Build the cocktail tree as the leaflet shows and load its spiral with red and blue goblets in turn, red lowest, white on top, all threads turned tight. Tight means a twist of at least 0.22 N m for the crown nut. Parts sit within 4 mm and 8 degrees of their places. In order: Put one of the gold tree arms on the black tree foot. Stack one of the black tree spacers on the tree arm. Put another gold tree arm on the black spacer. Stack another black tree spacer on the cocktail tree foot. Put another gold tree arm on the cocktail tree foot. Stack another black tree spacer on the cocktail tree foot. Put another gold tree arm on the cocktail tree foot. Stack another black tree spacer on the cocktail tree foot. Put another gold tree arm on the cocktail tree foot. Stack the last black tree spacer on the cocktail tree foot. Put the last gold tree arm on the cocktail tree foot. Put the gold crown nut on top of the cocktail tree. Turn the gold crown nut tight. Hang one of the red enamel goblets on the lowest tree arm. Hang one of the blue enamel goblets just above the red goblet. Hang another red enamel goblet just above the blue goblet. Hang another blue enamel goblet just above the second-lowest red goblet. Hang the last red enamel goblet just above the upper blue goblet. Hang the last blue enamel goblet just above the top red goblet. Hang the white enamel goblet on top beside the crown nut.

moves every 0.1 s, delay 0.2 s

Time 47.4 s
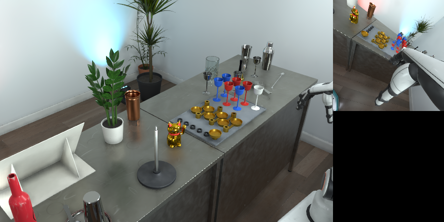C533 R683726600501600500437500577136t521485675i530648677m506649678r482650673l460647646e666648484

hold
Ri499500500m500497500
Ri497500500m500473498r500485502l500497502
Ri494500500m501438479r501441491l502469509
Ri493500499m502423446r502416458l509424494
Rm503445439r503430424l510414454
Rm502477457r501468434l506445436
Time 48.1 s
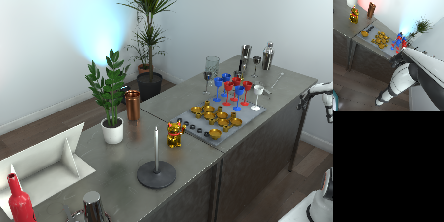C533 R683726600501600500437500577127t521485675i527648677m506617674r482626674l461638650e666648484

Rr501494466l501486452
Rm500499491r501500492l500501478
Rm500500494r501501498l501500494
R500497500l501500497
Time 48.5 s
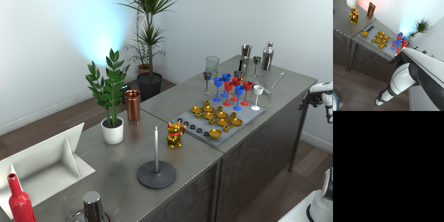C533 R683726600501600500437500577097t521484675i522643678m509562611r485556596l469554591e666648484

R500490500l501501498e500491500
R500482499m500500499r500500499l501501498e500482500
R500476499e500478500
R499475499l500500499e500479499
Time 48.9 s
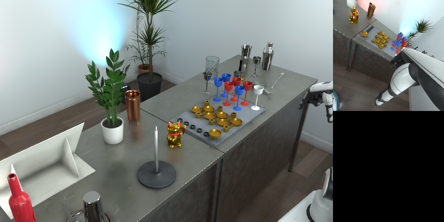C533 R683724600501600500437500577097t521484675i522643678m509562606r486557594l470555587e666647484

R499477500e500480500
R500479500e500480500
R500480500e500480500
R500483499e500480500
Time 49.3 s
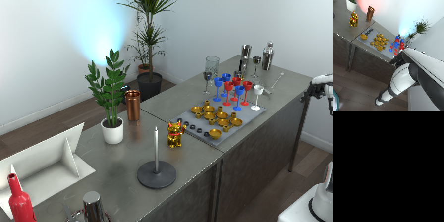C533 R683714600501600500437500577097t521484675i522643678m509562605r486557594l470555585e666638484

R500491499e500484501
hold
R499500500
R499499500
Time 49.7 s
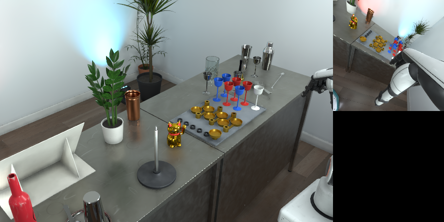C533 R683707600501600500437500577097t521484675i522643678m509562605r486557594l469555585e666629484

hold
hold
B502503500
B505509500
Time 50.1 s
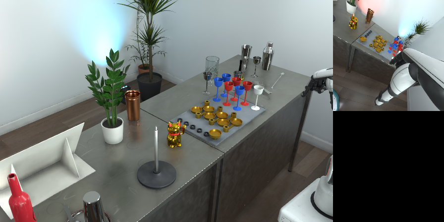C533 R683707600501600500437500577097t521484675i522643678m509562605r486557594l469555585e666629484

B510518499
B516526498
B520533498
B524540498
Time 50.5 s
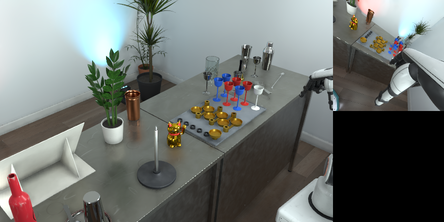C533 R679707599500600500437500577097t521484675i522643678m509562605r486557594l469555585e662629483

B528546498
B530551498
B532555498
B534557497
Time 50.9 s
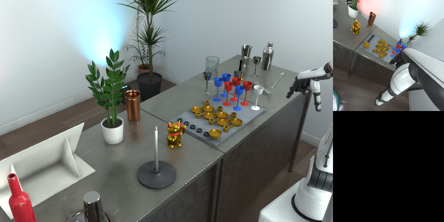C533 R656707596501600500437500578097t521484675i522643678m509562605r486557594l469555585e636629480

B535558497
B535559497
B534558497
B533555498
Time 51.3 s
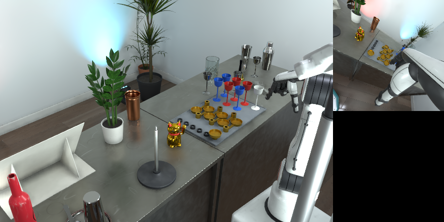C533 R632707592501600500438500578097t521484675i522643678m509562605r486557594l469555585e614629477

B531552498
B528547498
B524540498
B521534498
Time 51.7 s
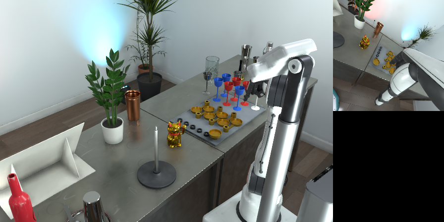C533 R602707588501600500439500579097t521484675i522643678m509562605r486557594l469555585e580629472

B517527498
B512520499
B506511500
hold
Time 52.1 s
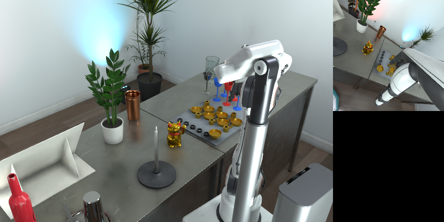C533 R587707586501600500439501579097t521484675i522643678m509562605r486557594l469555585e568629471

hold
hold
hold
hold
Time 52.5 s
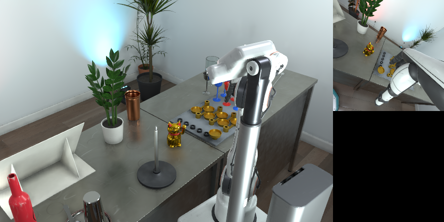C533 R585707586501600500439500579097t521484675i522643678m509562605r486557594l469555585e565629470

R489498499498501503500t500504501i500497500
R478496498495503505500t500510501i500492500
R468495496492504507500t500514501i500492499
R461495495490504508500t500513500i500494498
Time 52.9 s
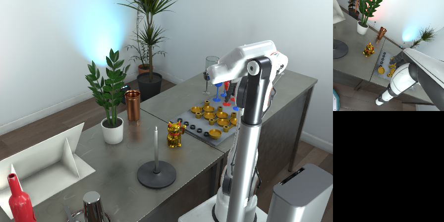C533 R581707585498600498440500580092t521487676i522639679m509562605r486557594l469555585e565629470

R453495493489505508500t500512500i500492499
R447494491487506509500t500513500i500488500
R444493488486507509500t500513500i500486500
R444493487486507508500t500512500i500487500
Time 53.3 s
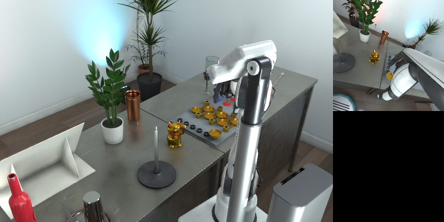C533 R562705582486598483446507584070t522504676i522628678m509562605r486557594l469555585e565629470

R444494484486507506500t500511500i500487500
R443494483485507505500t500510500i500488500
R443494482485508505500t500510500i500488500
R444494482486508504500t500509500i500490500
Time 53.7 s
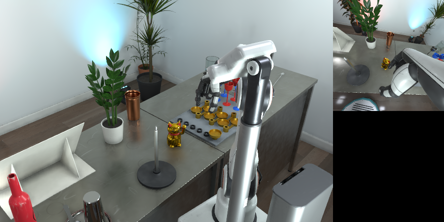C533 R540702576475591467453519586049t522517677i522613678m509562605r486557594l469555585e565629469

R445494480486508503500t500509500i499496500
R445494479486508502500t500499500i499500500
R444494478486509501500t500506499i500492499m500500499r500500499l501501498
R445494478487509501500t500501500i500498500m500500501r500500501l501500500
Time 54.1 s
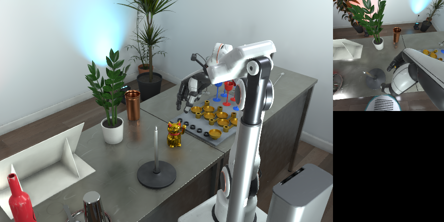C533 R515699567467581451462536585031t522529677i522601678m509562605r486557594l469555585e565629470

R445493478488509500500t500506499i500496499m500501500r500501500l501500500
R445493478488509500500t501516497i502487497m500500497r500501497l500500498
R446493478488509500500t500501500i499500500m500500501r499500500l500501500
R446493478489509500500t500506499i500494499m500500499r500500498l500500498
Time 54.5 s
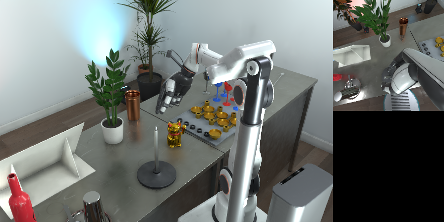C533 R490696557460570441473553581026t522532676i522598678m509562605r486557594l470555585e565629472

R445493478489508500500t499492502i498509502m500500502r500499502l500500502
R445492478490508500500
R445492479490508500500r500500502
R445491479490508500500
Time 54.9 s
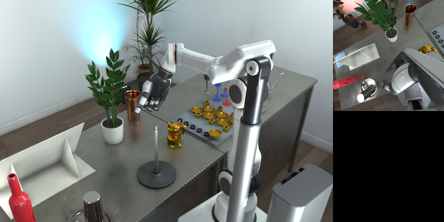C533 R466693547453560435484566573017t522539675i522593677m509562604r486557592l470556583e562629477

R445492480490508501500
R445492480491507501500
R444493481491507502500
R444493482491506502500
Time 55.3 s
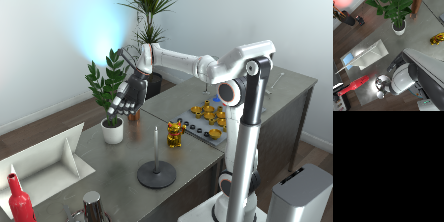C533 R441689538446551433493577564025t521534677i521599678m509562605r486557594l469556585e554631483

R444494482491506502500
R444495483491506503500
R443497484491505504500
R443498485491505504500
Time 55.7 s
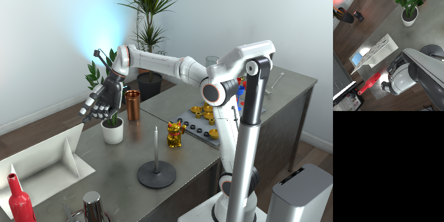C533 R416686529440542432498585553025t521534677i521599678m509562605r486557594l469556585e541635490

R444499487491505504500
R445501489491504505500
R450503492492503505500
R457504495493503505500
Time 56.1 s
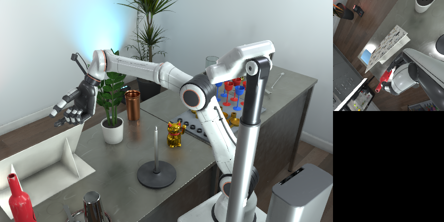C533 R390685522434531431498591542025t521534677i521599678m509562605r486557594l469556585e524643496

R466504497494503506500
R474504499495502505500
R486502501
R496499502499501502500
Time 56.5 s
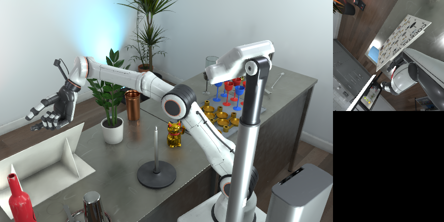C533 R370687518431520430495595532025t521534677i521599678m509562605r486557594l469556585e510655500

hold
hold
hold
hold
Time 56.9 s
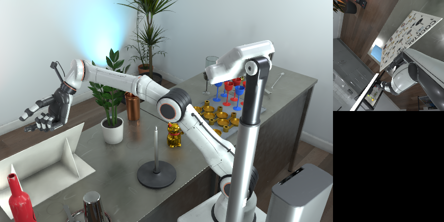C533 R365687518430516430493595530025t521534677i521599678m509562605r486557594l469556585e507658501

R503499501
R503498501
hold
R502498500
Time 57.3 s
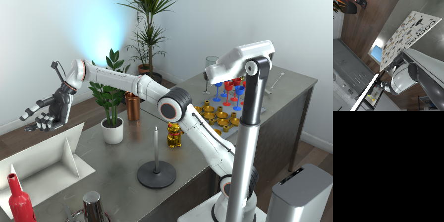C533 R366687519430516431493595530025t521534677i521599678m509562605r486557594l469556585e508658501

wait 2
R514500501503500498500
R527501503507500495500
R538499505511499494500
R544501507512499492500
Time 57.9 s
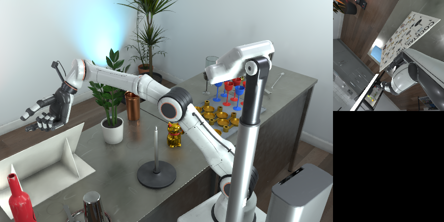C533 R367688519430518431494595531025t521534677i521599678m509562605r486557594l469556585e509656501

R551503511513500490500
R557505514514501489500
R559505516513503489500
R559506519512504489500
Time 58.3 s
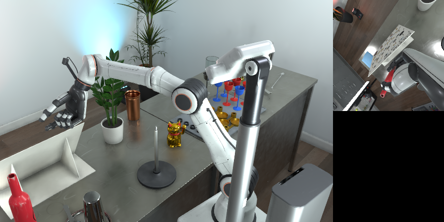C533 R386690523432536436504589546025t521534677i521599678m509562605r486557594l469556585e522644495

R559506522511505489500
R558507524511506489500
R557507526510507490500
R556507528510508491500
